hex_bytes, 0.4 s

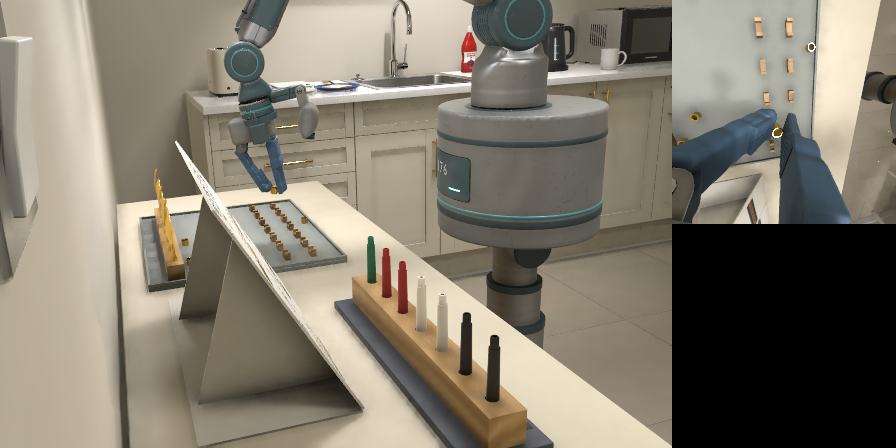R -129 323 1285, 19 98 2, 98 -19 -4, 11. Base. Camera 444, -1 30 95, 100 4 0

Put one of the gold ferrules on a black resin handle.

405A4169684A7F49B0FFF800800800
